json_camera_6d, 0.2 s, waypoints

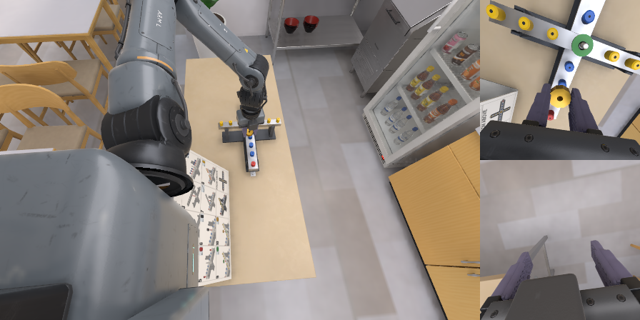R 377 531 554, 21 40 89, 9 90 -42, 94. L 38 -114 817, 0 43 90, 98 -19 9, 30. Base. Head 85 65. Camera 1692, 0 -43 -90
{"right": {"position": [0.377, 0.531, 0.554], "rotation": [0.974, -0.165, -0.153, 0.086, 0.902, -0.423], "gripper": 0.094}, "left": {"position": [0.038, -0.114, 0.817], "rotation": [-0.213, -0.882, 0.420, 0.977, -0.193, 0.091], "gripper": 0.030}, "base": [0.000, 0.000, 0.000], "head": [1.484, 1.129]}

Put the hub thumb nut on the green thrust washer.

{"right": {"position": [0.377, 0.531, 0.554], "rotation": [0.974, -0.165, -0.153, 0.086, 0.902, -0.424], "gripper": 0.094}, "left": {"position": [0.040, -0.151, 0.824], "rotation": [-0.490, -0.787, 0.375, 0.872, -0.443, 0.209], "gripper": 0.000}, "base": [0.000, 0.000, 0.000], "head": [1.482, 1.129]}
